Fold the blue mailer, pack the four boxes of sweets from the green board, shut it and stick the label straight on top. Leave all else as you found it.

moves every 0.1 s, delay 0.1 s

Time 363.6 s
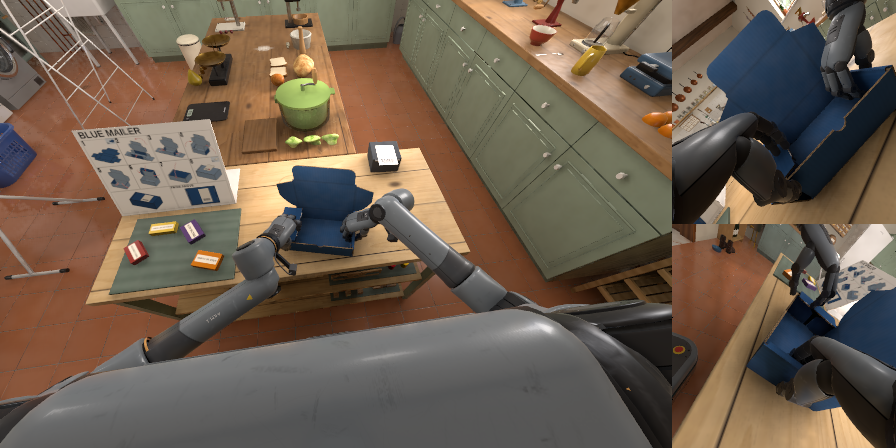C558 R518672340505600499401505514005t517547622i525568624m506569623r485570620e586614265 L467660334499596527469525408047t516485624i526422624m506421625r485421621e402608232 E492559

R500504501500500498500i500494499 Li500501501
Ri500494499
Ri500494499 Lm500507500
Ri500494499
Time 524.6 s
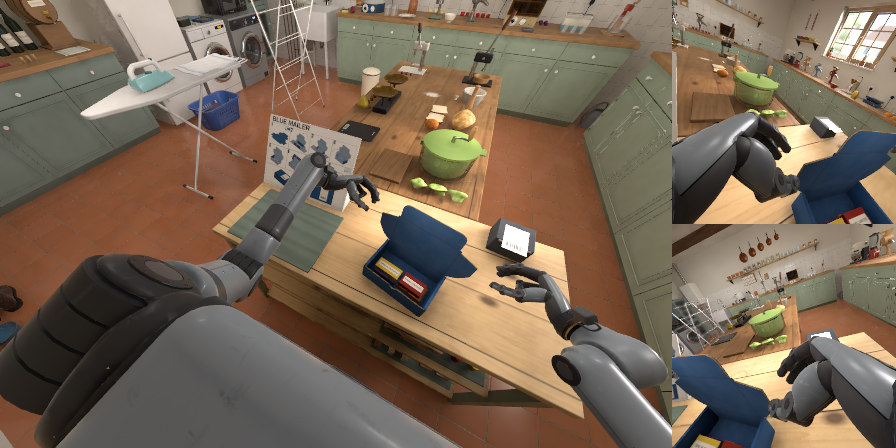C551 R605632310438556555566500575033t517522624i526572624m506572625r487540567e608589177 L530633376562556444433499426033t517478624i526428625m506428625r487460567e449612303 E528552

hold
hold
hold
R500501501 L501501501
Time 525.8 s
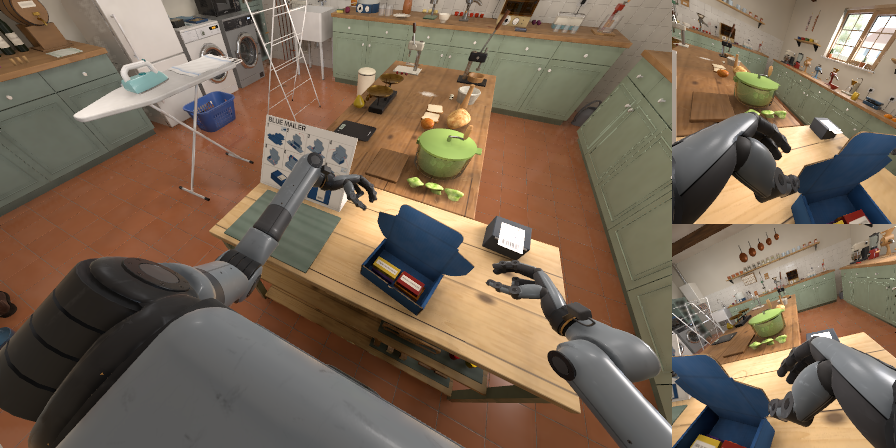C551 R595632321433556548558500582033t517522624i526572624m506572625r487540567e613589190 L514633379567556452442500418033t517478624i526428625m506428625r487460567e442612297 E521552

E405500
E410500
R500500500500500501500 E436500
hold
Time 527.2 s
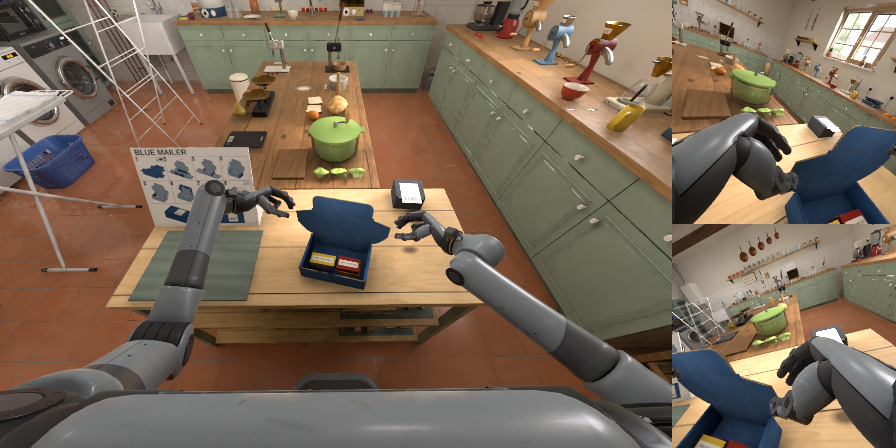C551 R547636351419556519523500597025t517526624i525568624m506567625r487540567e613599236 L466636370580556481477500403024t517473624i525433625m506433625r487460567e425615267 E499552

R478510505t500504500i500496500m500495500 L521510494t500496500i500505500m500505500
R487506503t500504500i500496500m500495500 L513506496t500496500i500505500m500505500
Rt500504500i500496500m500495500 Lt500495500i500505500m500505500
Rt500504500i500496500m500495500 Lt500495500i500505500m500506500
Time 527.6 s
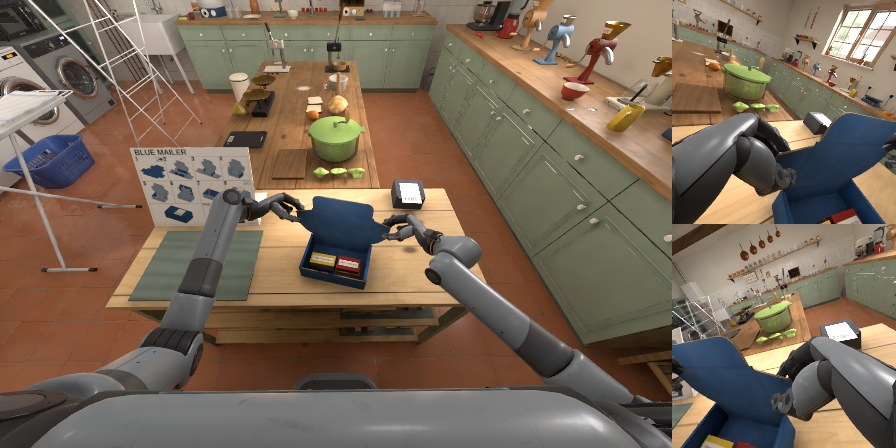C551 R539639353419556519523500597013t517532624i525563624m506560625r487540567e608605237 L473640369580556481477500403011t517467624i525440625m506439625r487460567e428616265 E499552

R500500499t500504500i500496500m500495500 Lt500495500i499505500m500506500
Rt500504500i500496500m500495500 Lt500495500i499506500m500501500
Rt500505500i500496500m500494500 Lt500495500i499506500
R500500500t500505500i500496500 Lt500495500
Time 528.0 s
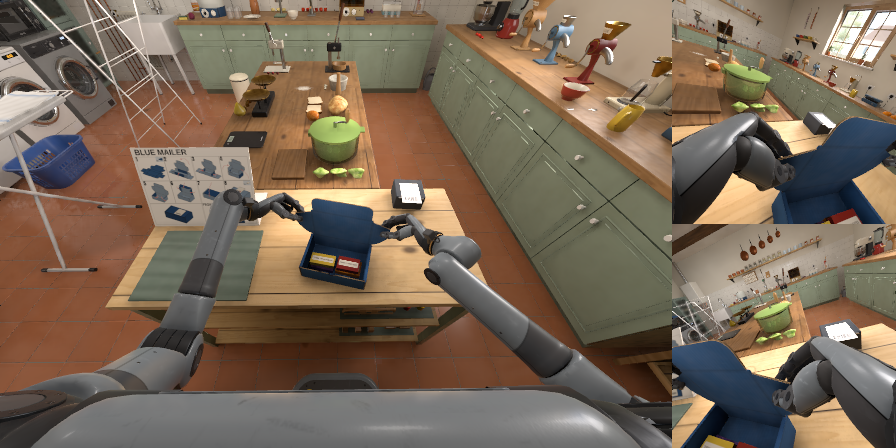C551 R539639353419556519523500597004t517536624i525558624m506555625r487540567e608605237 L473640369580556481477500403002t517462624i524445625m506443625r487460567e428616265 E499552

Rt500501500i500496500m500500499 Lt500496499i500503499m500504499r500500499
Rt500500499i500495500 Lt501492497i500505498m500506498r500500497
Rt500504499i500500499m500497499 Lt501489495i499507496m500507497
Rt500508498i500499499m500494498r500500499 Lr500500497
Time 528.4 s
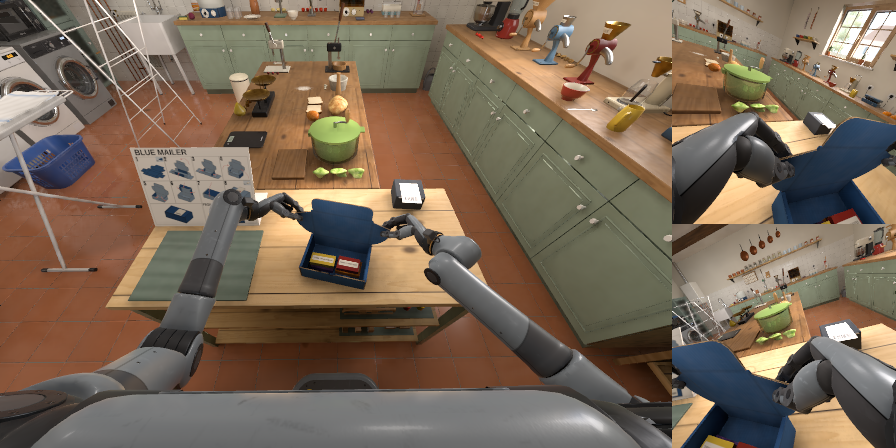C551 R539639353419556519523500597001t517536624i524554625m506555625r487540567e608605237 L473640369580556481477500403000t517461624i524446625m506445625r487460565e428616265 E499552

Rt501513496i500497498m500492497r500500497 Lt502487496i499508497m500506498r500500497
Rt501513496i500496499 Lr500500497
Rr500500497 Lr500500497
R501500499m500492496r500500497
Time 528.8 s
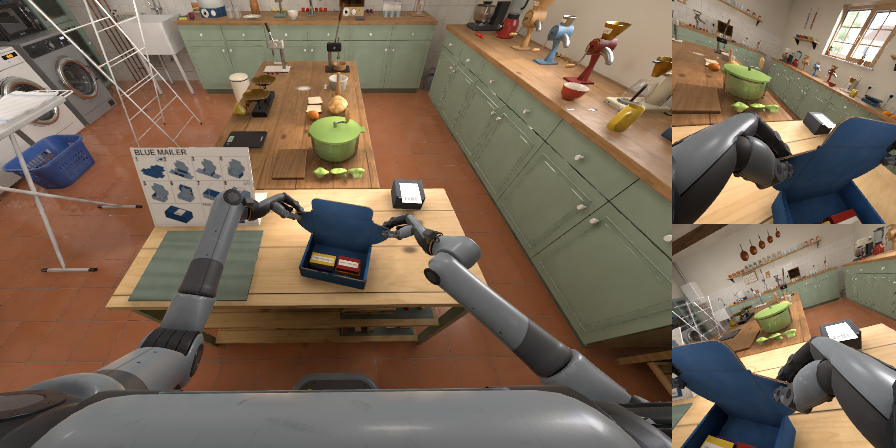C551 R539639353419556519523500597000t517539624i524554624m506554625r487540564e608605237 L473640369581556481477500403000t517461624i524446625m506446625r487460562e428616265 E499552

Ri500496498r500500497 Lr500500497
Rr500500497 L500499499
hold
Rr500501497 Lr500499499
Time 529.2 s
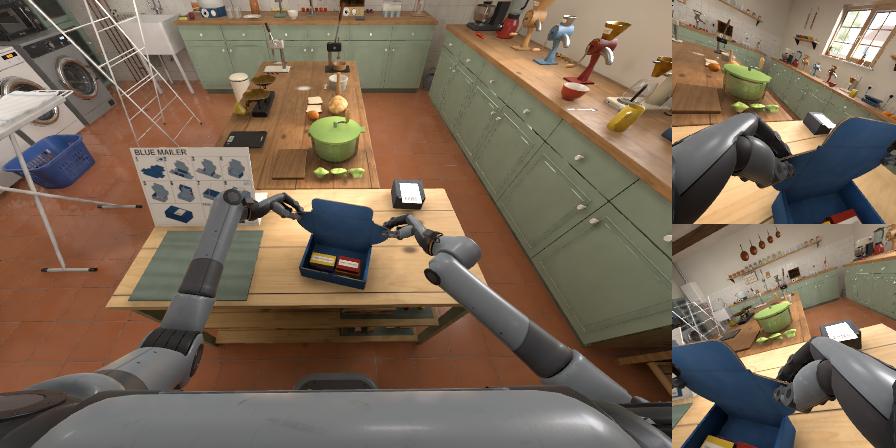C551 R539639353419556519523500597000t517539624i524554624m506554625r487540560e608605237 L473640368580556481477500403000t517461624i524446625m506446625r487460558e428616265 E499552

hold
Le492497500
Rr500501499 Lr500499499e477492500
L499499500e466486501
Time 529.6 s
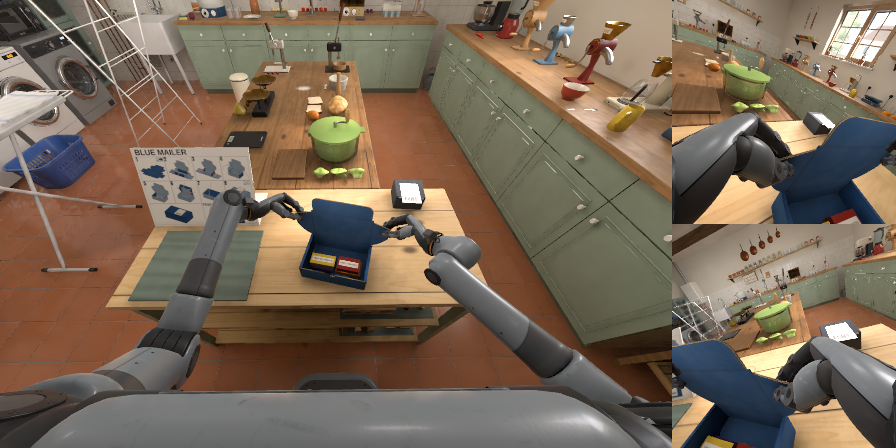C551 R539639353419556519523500597000t517539624i524554624m506554625r487542557e608605237 L473640368580556481477500403000t517461624i524446625m506446625r487458557e423615265 E499552

Le464482503
Le466479505
L499499501e469477507
Le471475508
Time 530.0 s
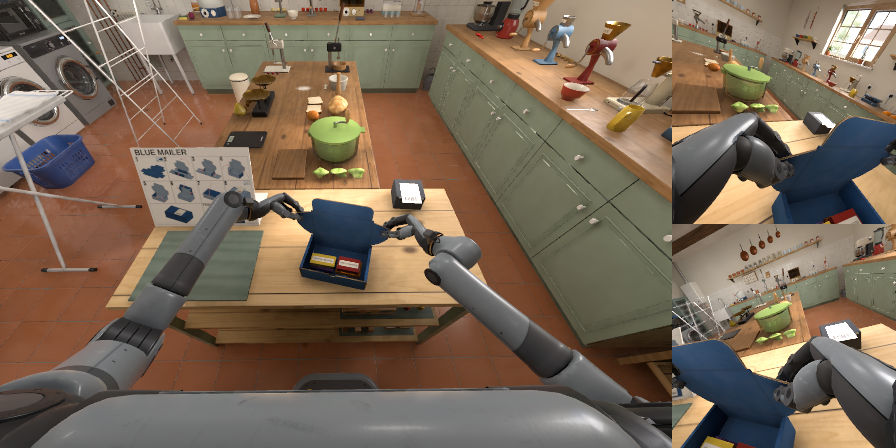C551 R539639353419556519523500597000t517539624i524554624m506554625r487542557e608605237 L473640368580556480476499403000t517461624i524446625m506446625r487458557e409606267 E499552

Le474474510
Le477472511
Le481472511
Re505495503 L498498501501499500500e486476510
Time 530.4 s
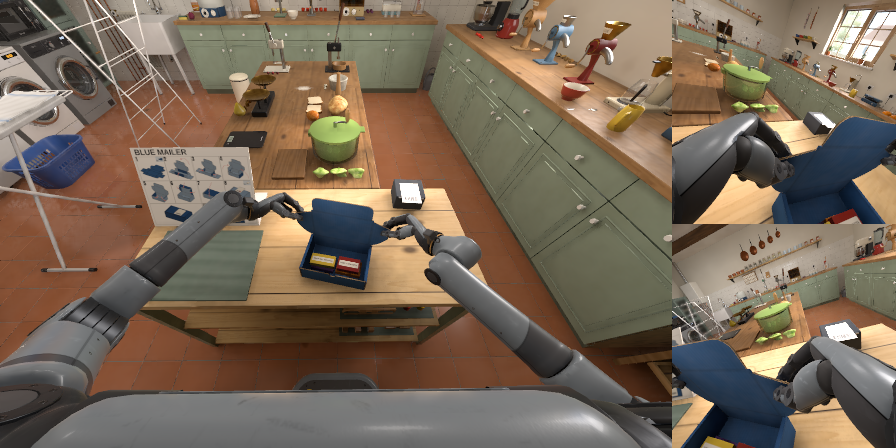C551 R539639353419556519523500597000t517539624i524554624m506554625r487542557e608605237 L473640368581556480477499403000t517461624i524446625m506446625r487458557e399595272 E499552

Re512487507 Le492486505
R501499500e516482511
Re516481512
R501500500500500500500e514483511
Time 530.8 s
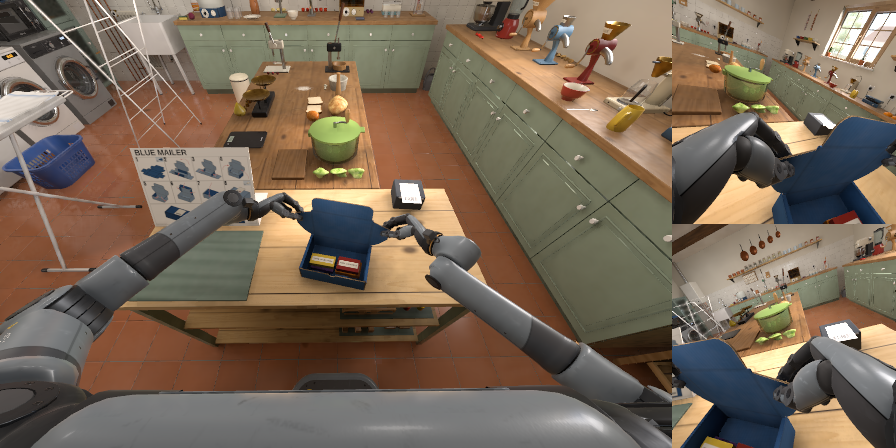C551 R539639353419556519523500597000t517539624i524554624m506554625r487542557e613599241 L473640368581556481477500403000t517461624i524446625m506446625r487458557e397592273 E499552

Re512484510
R502499499e510485509
Re508488507
R500500498500505500500e498504495 L498500499500494501500
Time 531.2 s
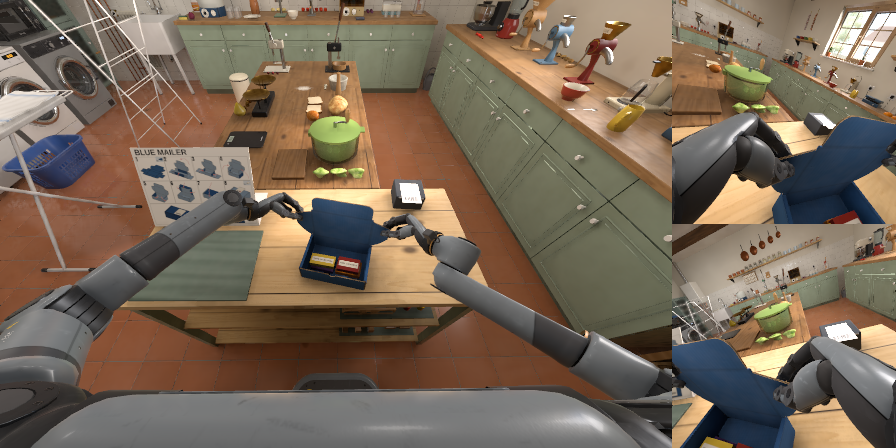C551 R539639353420556520524500597000t517539624i524554624m506554625r487542557e617593245 L473640368581556482478500402000t517461624i524446625m506446625r487458557e397591273 E499552

R499501495500513500500e484524478 L497500497500486501500
R498500493500516500500e476531471 L497499495500484500500
R498500494500515500500e475528475 L497499495500486500500e490495488
R498500496500513500500 L500499496500488499500e500515479
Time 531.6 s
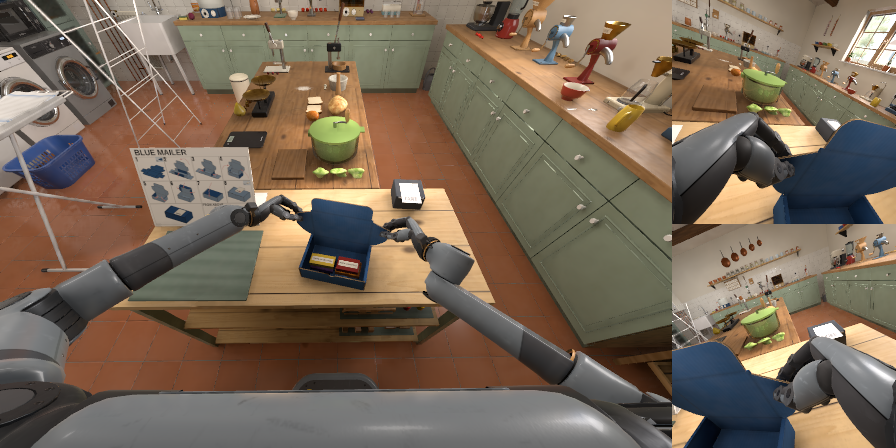C551 R539639352425556535542500591000t517539624i524554624m506554625r487542557e609604236 L473640368582557497497499400000t517461624i524447625m506445625r487458557e391587269 E499552

R498501496500514500500 L503499495500487499500e512538467
R497501494500516500500 L503500493500484499500
R495501493500518500500 L503500491501482499500
R494501493500520500500 L503501491501480500500
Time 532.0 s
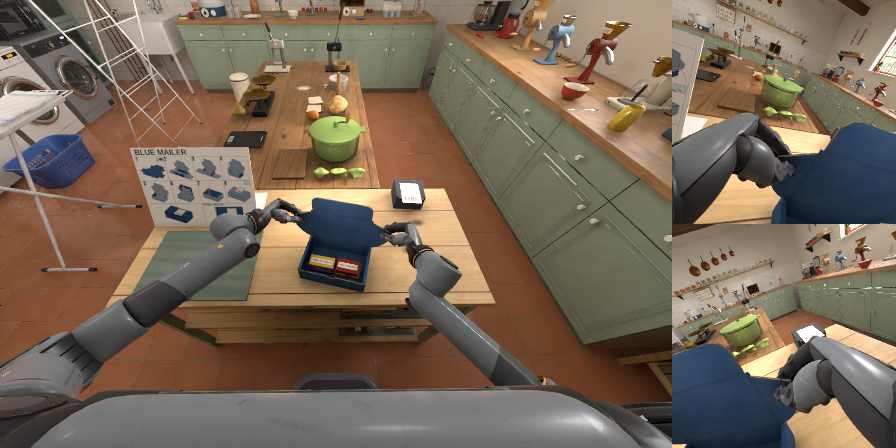C551 R539639350437556554565499576000t516539624i524554624m506555626r487542557e595614226 L473639365580556519523500403000t516460624i524447625m506444626r487458557e400606253 E499552

R492501494500520500500e451520483 L505502492500480500500i499507497m500508496r500499500
R491501495500519501500t503511496i500497499m500489495r500501499e454515488 L506502492499480500500
R489501496500519501500e455512492 L508501492500481499500
R488501496500519500500e465509501 L510501491500481499500e559519473
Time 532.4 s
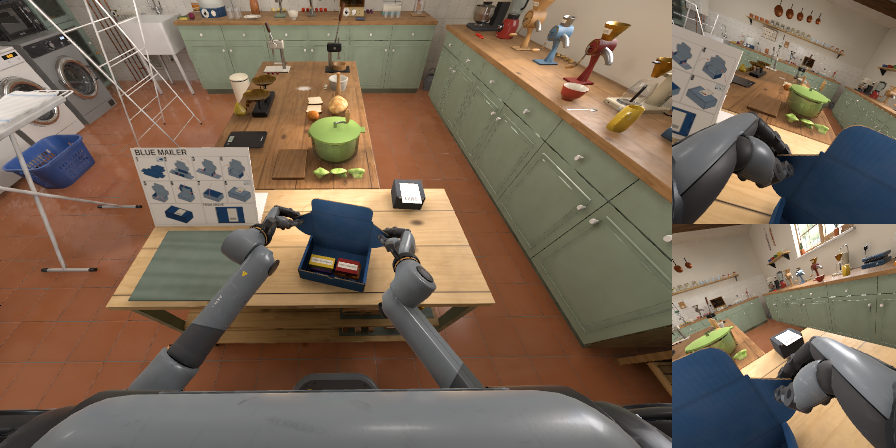C551 R537639348453556568582500557000t517540623i524554624m506556626r486543556e575621220 L473639363573556540548500412000t516460624i524446625m506444626r486457557e424622237 E499552

R486501497500519500500e479507511 L512501491500481500500e556512478
R483500499501519501500e486506520 L515501492500481500500e559507480
R480500501501517501500e487506526 L519501492499483500500e553502484
R477501504500512500500e487505528 L524502492499487499500e537499490
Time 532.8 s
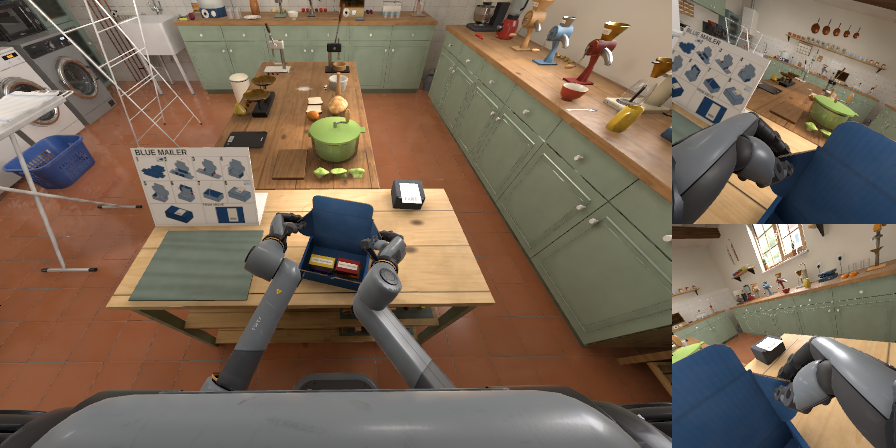C551 R532639347474556579595499532000t518539623i524555624m506553625r486543556e567624227 L476639360558557558570500429000t517460624i524445625m506446624r486457557e447625228 E499552

R479501505500507500500e490503523 L522502495500492499500e521499495
R486501504i499494498m500494497e495501513 L514502498i499510497m500504499
R492501503t500512496i500494498
hold
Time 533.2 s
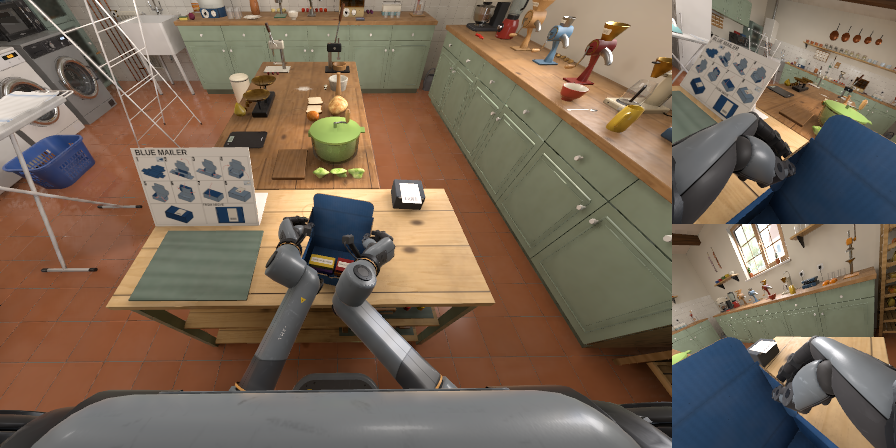C551 R528639348481556581597499524000t519539623i524557625m506553625r486543556e565625233 L480639359553556564576501436000t519460624i524442626m506446625r486457557e452624227 E499552

hold
R494502501 L507503500
R493505495 L505507493e491500495
R491509487501498501500t498511496 L504511485500502499500e482500489
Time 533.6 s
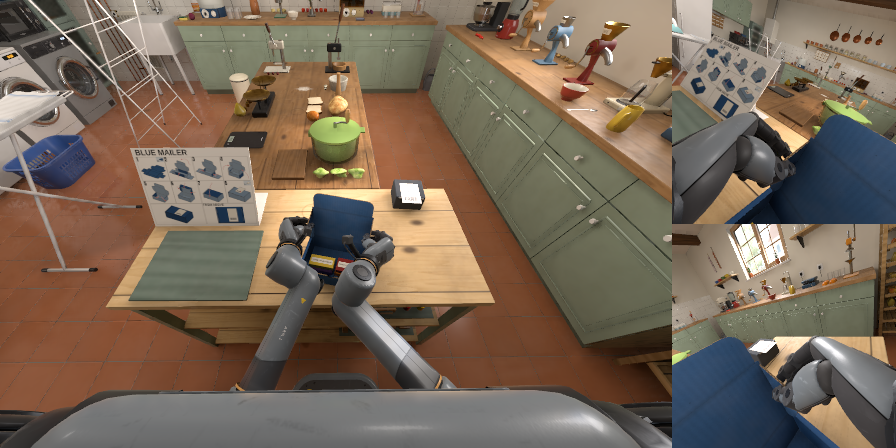C551 R528639347481556581597499524000t519539623i524558625m506554625r486543556e565624232 L480639357553556564577501436000t519460624i524442626m506445625r486457557e451624225 E499552

R490512483 L503514482t499489496m500506497e478499486
R490515484500498502500 L502516482500503499500e479498487
R491517486500498502500 L502518484e479498489
R492519487500497501500 L502520486499502498500e479497491
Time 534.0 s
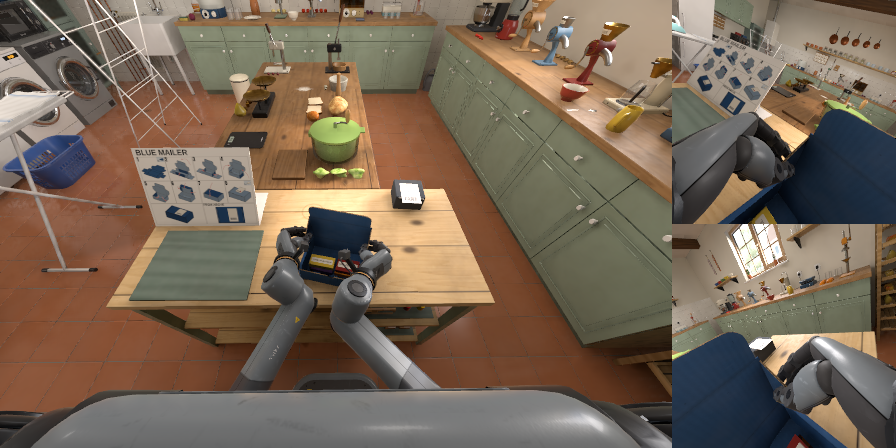C551 R526643339481554582597499523001t517539623i525559625m506555626r486543556e566624227 L479643350554554565576502435001t517461624i525441627m506445625r486457557e443623220 E499552

R494520488500497501500 L501522487499502498500e480497493
R495521489500498501500 L500523488e482497495
R497522490500498501500 L500524490499502499500e489497494
R498523491500498502500t502510497i499490497m500489495 L499524493e496497494
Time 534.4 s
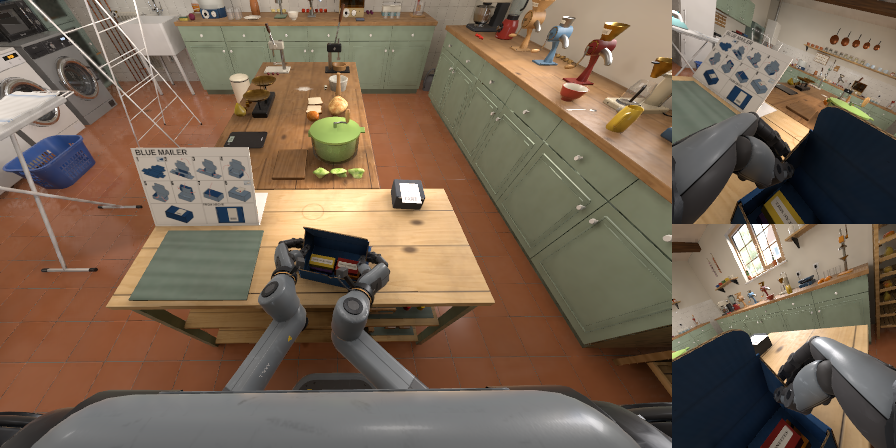C551 R525651333480551583597498524001t516539623i525558625m506555626r486543556e569623223 L477652344555552566576501435002t516461624i525441627m506445625r486457557e437622216 E499552

R499524492500498502500 L498524494500502499500e495498497
R500522494500498501500 L499522496t503488496i499513495e495499499
R500515497 L500516498499502499500e497500500
Rt501513496m500492496 Le498500501
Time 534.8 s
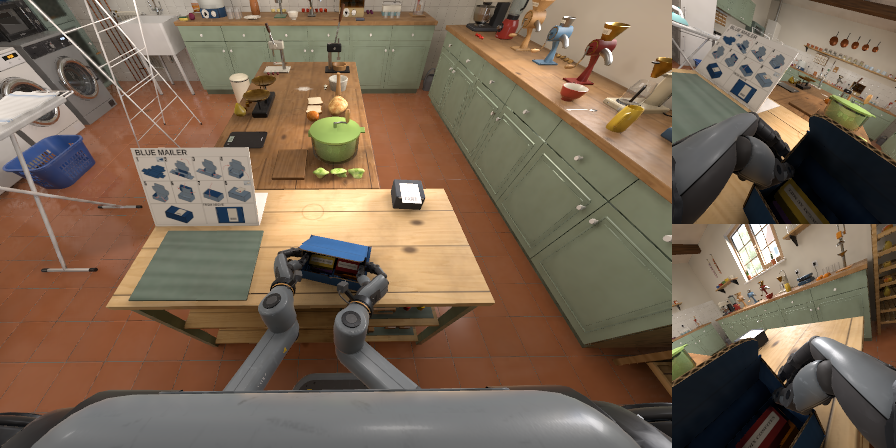C551 R525658331480550584597498524002t518537624i524556625m506553625r486543556e570623222 L476658342556550566576501435002t517462624i524443626m506446625r486457557e436621214 E499552

L501505500
hold
Rt500510497i500494498m500494497
R501503501t500503499i500498499m500498499
Rt500499500i500501500m500501500
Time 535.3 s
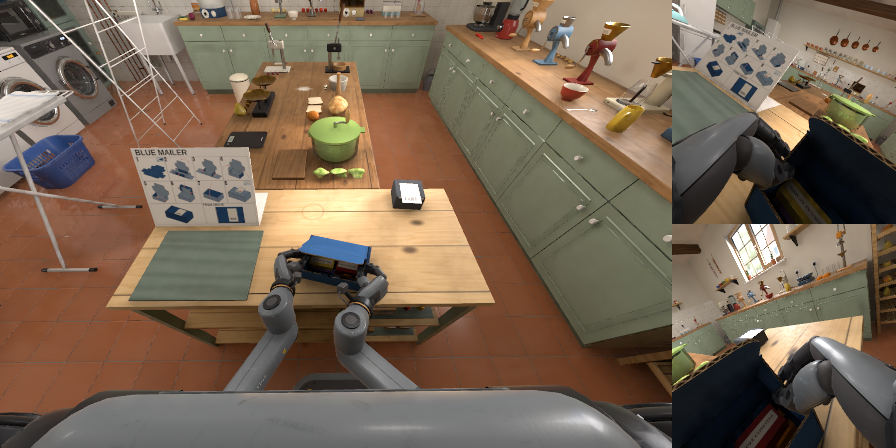C551 R525658330480550584597499524003t518535624i524557624m506553625r486543556e570623222 L476658342556550566576501435001t517462624i524443626m506446625r486457557e436621213 E499552

R502503501t500499500i500502500m500502500
R502503500t500499500i500502500m500503500
R501503499t500499500i500503500m500504501
R500502497t500496499i501505500m500509501r500499502
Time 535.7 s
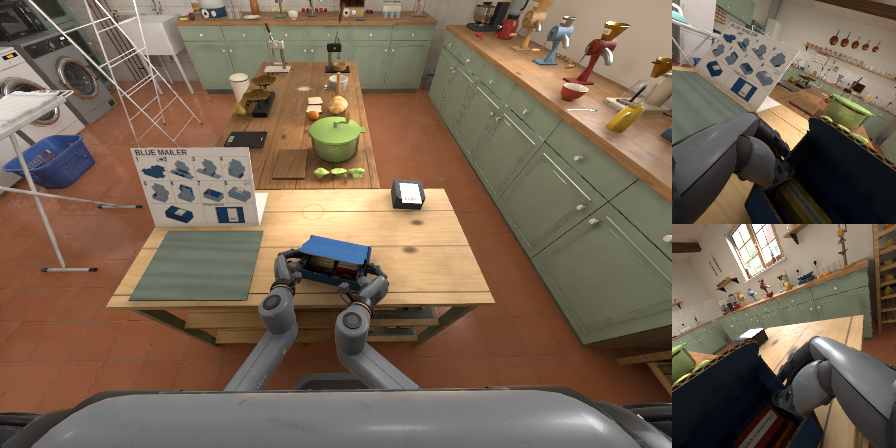C551 R525658330479550584597499525007t518533624i525559624m506554624r486543556e570622221 L476658342556550566576501435001t517462624i524443626m506446625r486457557e436621213 E499552

R499502490t499490499i501510500m500518500r500499505
R498502484t499485499i501514500m500524499r500499505
R498500483499499501500t499489500m500515499r500499505
R501499484497498500500t500495500m500504500r500499505
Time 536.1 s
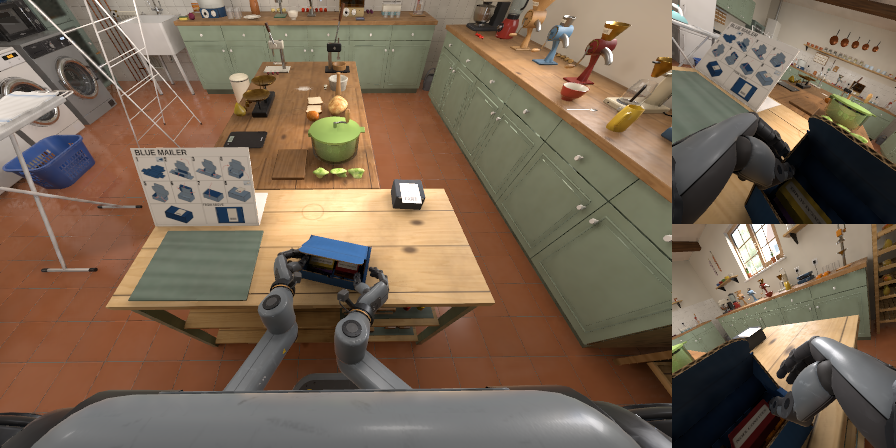C551 R524658323478552583597500526040t517519623i526574625m506577624r487541562e571621217 L476658342556550566576501435001t517462624i524443626m506446625r486457557e436621213 E499552

R506498486492496500500r500499505
R511496487488493501500
R514495488487492502500
R515495488486493501500
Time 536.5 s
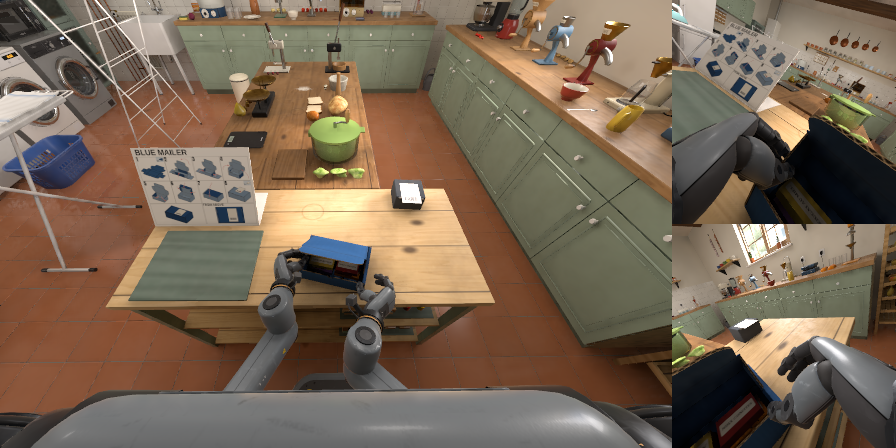C551 R528657318470563572594506534040t517519623i526575625m506575624r487540566e577617210 L476658342556550566576501435001t517462624i524443626m506446625r486457557e436621213 E499552

R514495489486493501500e518490489
R513495490487493501500
R508496494492496501500
R503499498497498500500
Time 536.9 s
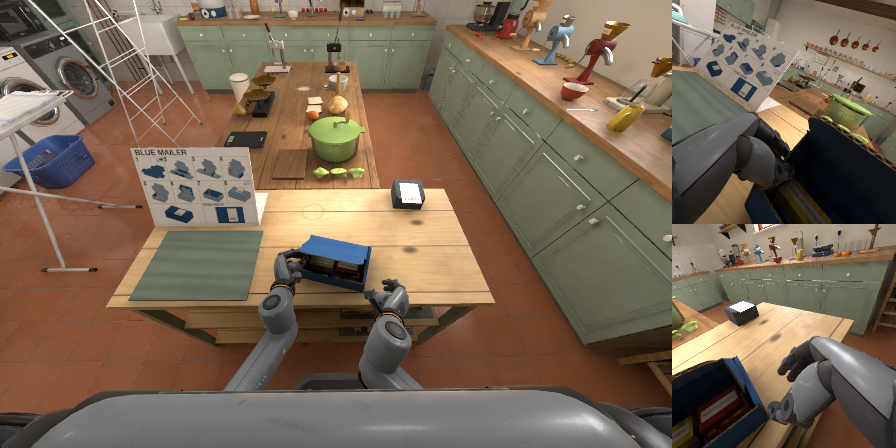C551 R533655313463573557590514541040t517519623i526575625m506575624r487540567e583614206 L476658342556550566576501435001t517462624i524443626m506446625r486457557e436621213 E499552

hold
hold
hold
hold
R506488506496494498500
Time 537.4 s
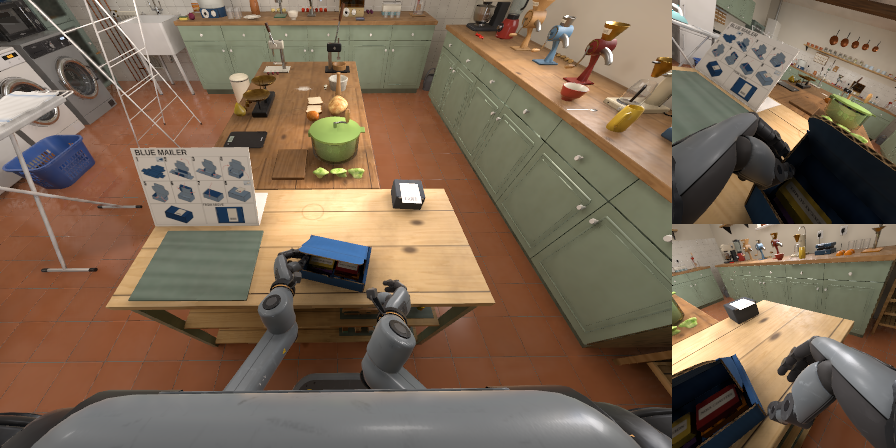C551 R533656313463574557590514541040t517519623i526575625m506575624r487540567e584614206 L476658342556550566576501435001t517462624i524443626m506446625r486457557e436621213 E499552

R513476512492488495500
R516472514490485494500e522497519 Li499513496m500505498
R515472514490485494500e523497524
R510472513490485494500e519499528
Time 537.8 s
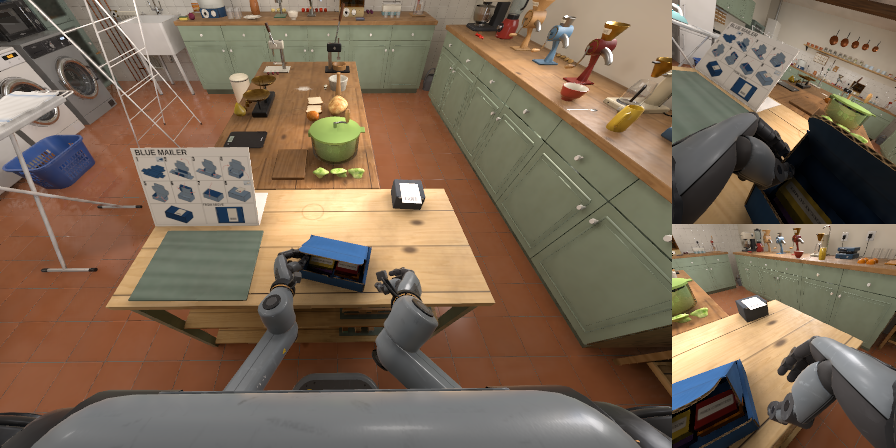C551 R539643318459584536580513559040t517519623i526575625m506575624r487540567e592612213 L476658342556550566576501435001t517462624i524443626m506446625r486457557e436621213 E499552

R505472513491485493500e515500532
R499475513492484493500
R494477513493483494500
R489478513494483494500
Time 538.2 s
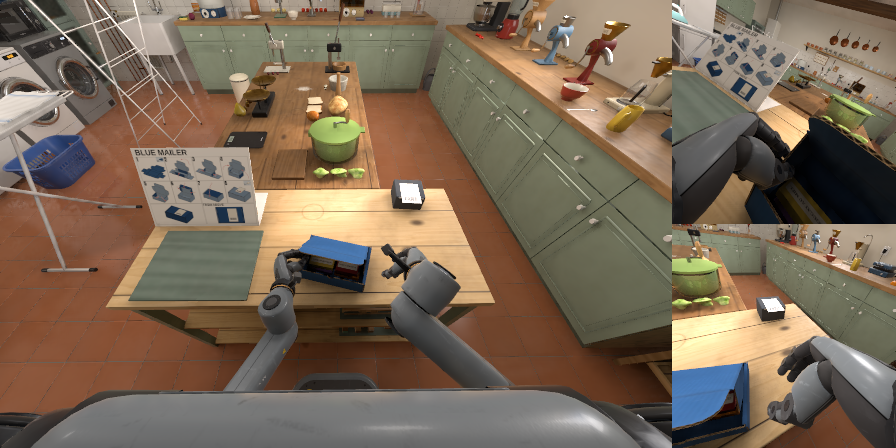C551 R538633322461591516564514576040t517519623i526575625m506575624r487540567e597613228 L476658342556550566576501435001t517462624i524443626m506446625r486457557e436621213 E499552

R487478513494484494500
R486478513493484494500
R485479512493484494500
R482483510494483494500
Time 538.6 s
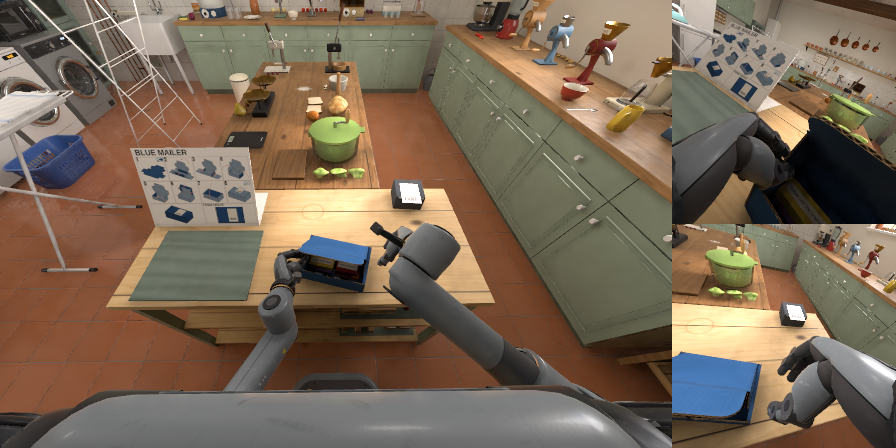C551 R532624326469595498545516588040t517519623i526575625m506575624r487540567e596613246 L476658342556550566576501435001t517462624i524443626m506446625r486457557e436621213 E499552

R478488509495483494500
R473494507496483493500e491494538
R469499505496483493500e489494537
R468502504497483493500
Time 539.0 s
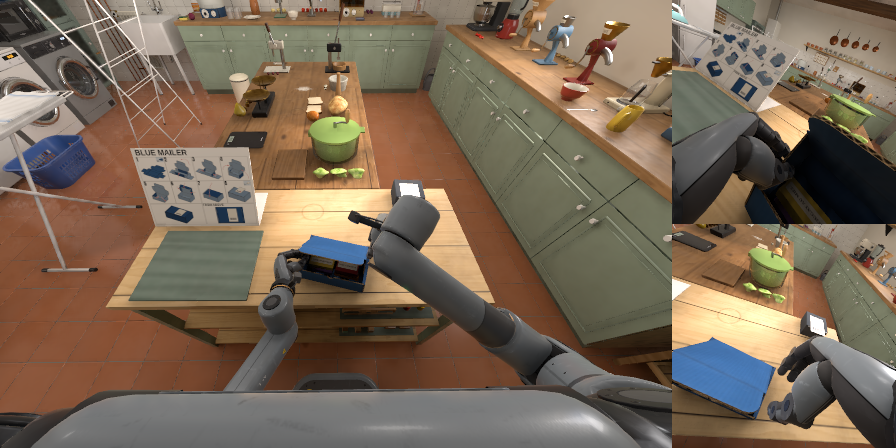C551 R522622328480597487525518595040t517519623i526575625m506575624r487540567e592611263 L476658342556550566576501435001t517462624i524443626m506446625r486457557e436621213 E499552

R468502504497483494500
R467502504496483494500
R467503503496483494500
R469504502497483494500
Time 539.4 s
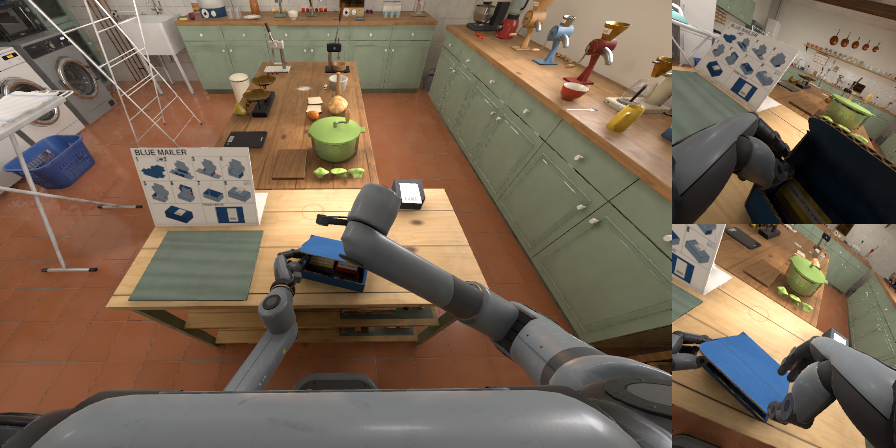C551 R506623329496597478499522597040t517519623i526575625m506575624r487540567e583609276 L476658342556550566576501435001t517462624i524443626m506446625r486457557e436621213 E499552

R472506499498485495500
R481510493499491497500
R490514488
R496516486
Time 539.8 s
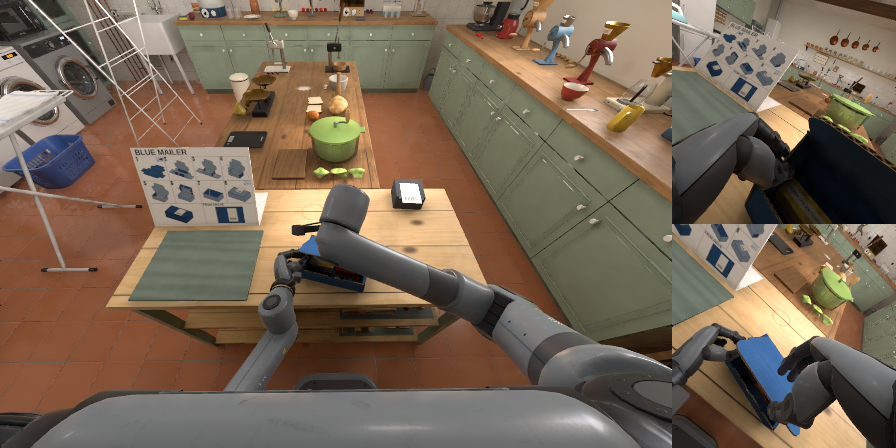C551 R500627326503597476489524597040t517519623i526575625m506575624r487540567e579608280 L476658342556550566576501435001t517462624i524443626m506446625r486457557e436621213 E499552

R497515486
R498509492
R499504497
R500502500499500500500
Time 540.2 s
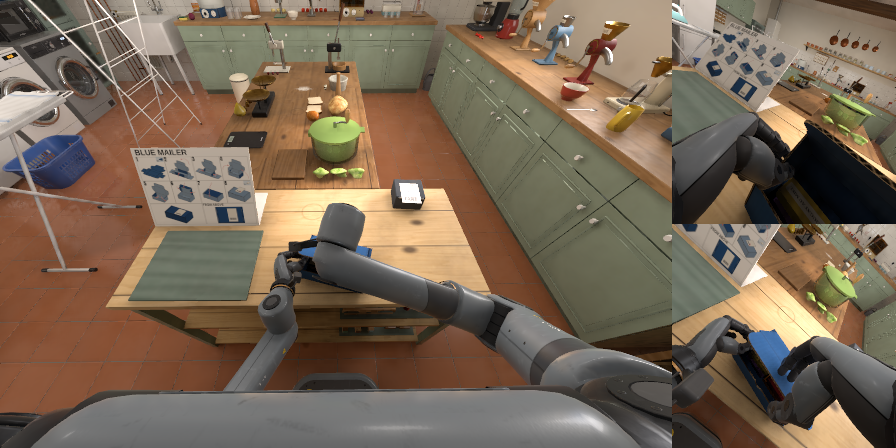C551 R499631322502597477490523597040t517519623i526574624m506575624r487540567e579610277 L476658342556550566576501435001t517462624i524443626m506446625r486457557e436621213 E499552

R500501500
hold
Lt502491498i499510497m500502499
R500501500 Lt501497499i500503499m500501500
R500502500 L500504501t500501500i500499500m500499500
R500502499 Li500499500m500498500
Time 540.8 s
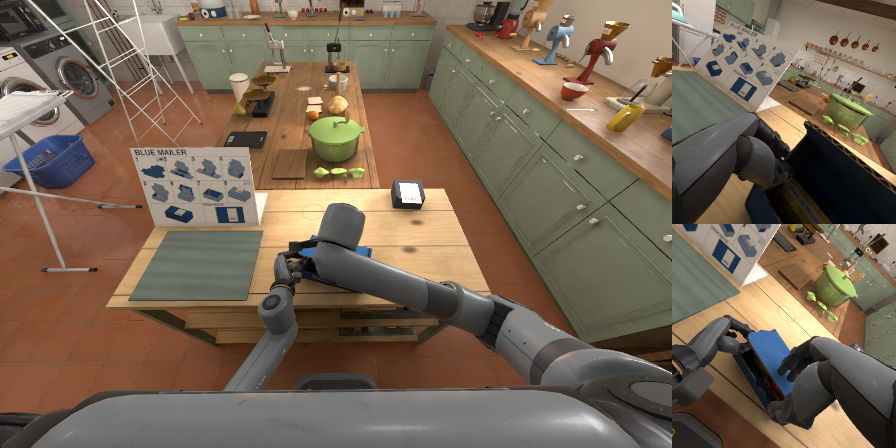C551 R499631322502597476490524597040t517519623i526575624m506575624r487540567e579610277 L476658342557550565575501434004t517465624i524442626m506446624r486457557e436621213 E499552

L499504501t500501500i500498500m500497500
R500502500 L499503499t500501500i500498500m500496501
R499502500i500500501 L498503497t500505500i501493500m500492501r500501501
R499502499 L496503489t501511499i501488498m500485500r500501505
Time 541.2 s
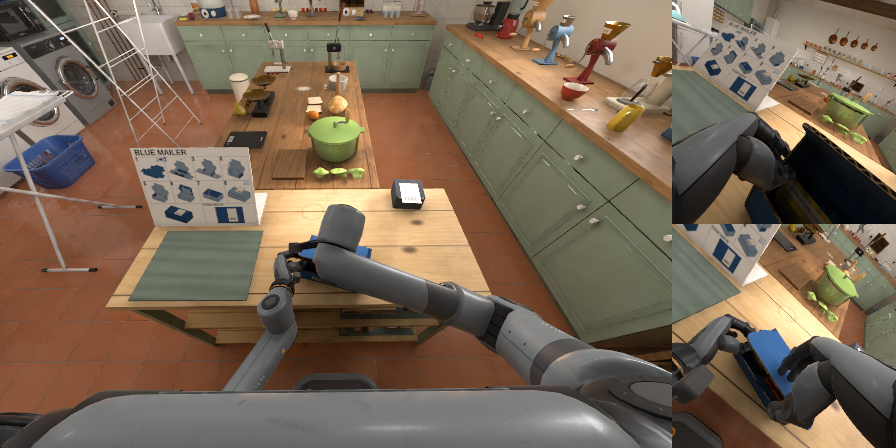C551 R498631322502597476490524596040t517519623i526575625m506575624r487540567e579610276 L475658341557550565575500434012t516468624i525437626m506442624r487458558e435621213 E499552

L492503482t500512499i501489498m500480500r500502506
R499501499i500501500 L488501482496501501500t500507500i501494499m500484500r500502506
R499501499 L486497487494504502500t500503500m500496500r500501505
L483495492490507504500m500503500
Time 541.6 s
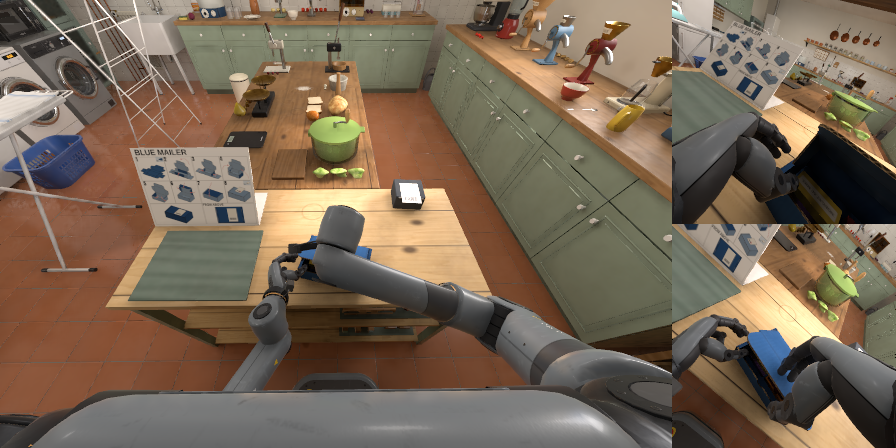C551 R498632321502597476490524596040t517519623i526575625m506575624r487540567e579610276 L470658334558556559573497431033t517477624i526429625m506426624r487460565e430618207 E499552

R499502499 L481494496487509506500r500500502
L482494498485510506500
L484494500486510506500m500501500
R501501499i500500499 L488494503490512506500
